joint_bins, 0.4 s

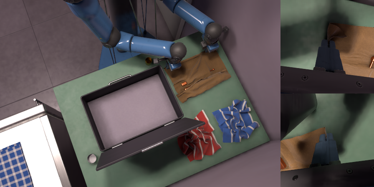R joints -54 9 93 0 -106 -37, 309 100 21, -6 -7 -100, -100 -2 6, 2. L joints 23 -20 121 -6 -96 -113, 299 332 20, 3 12 -99, 100 1 4, 2. Torso joints 687. Base. Camera 674 -210 1339, -21 8 -97, 37 93 0

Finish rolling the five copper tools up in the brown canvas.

126 122 134 131 130 131 0 132 122 131 128 131 125 0 128 128 128 128
